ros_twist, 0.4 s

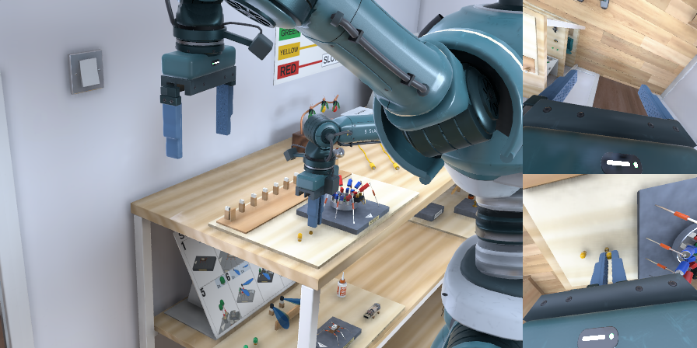R 388 -210 43, 0 0 -100, -8 -100 0, 9. L 371 265 372, 0 0 -100, 0 100 0, 110. Base. Camera -93 944 647, 44 -82 -37, -87 -49 3

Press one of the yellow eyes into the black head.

right_twist: {linear: {x: -0.041, y: -0.098, z: 0.140}, angular: {x: 0.01, y: -0.01, z: 1.19}}
right_gripper: {position: 0.000}
left_twist: {linear: {x: 0.000, y: 0.000, z: 0.000}, angular: {x: 0.00, y: 0.00, z: 0.00}}
left_gripper: {position: 0.110}
cmd_vel: {linear: {x: 0.000, y: 0.000}, angular: {z: 0.000}}
